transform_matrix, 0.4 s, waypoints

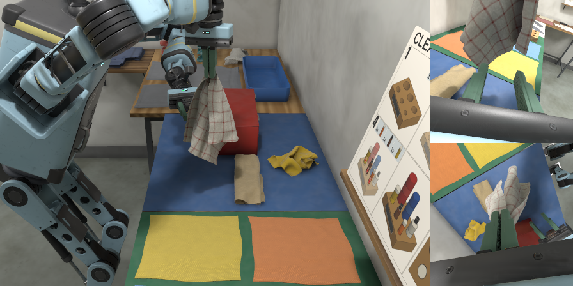R 456 -170 400, 1 -3 -100, -97 25 -2, 2. L 401 -12 205, 29 -93 -20, -95 -30 1, 39. Base. Camera 473 -1208 769, 0 87 -48, 100 0 0
right matrix: -0.251 -0.968 0.010 0.456 -0.968 0.250 -0.025 -0.170 0.022 -0.016 -1.000 0.400; gripper: 0.002
left matrix: 0.075 -0.954 0.291 0.401 -0.190 -0.300 -0.935 -0.012 0.979 0.014 -0.204 0.205; gripper: 0.039
base: 0.000 0.000 0.000

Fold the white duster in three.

right matrix: -0.491 -0.871 0.012 0.456 -0.871 0.491 -0.025 -0.170 0.016 -0.022 -1.000 0.400; gripper: 0.000
left matrix: 0.095 -0.926 0.365 0.392 -0.192 -0.376 -0.906 -0.025 0.977 0.016 -0.213 0.204
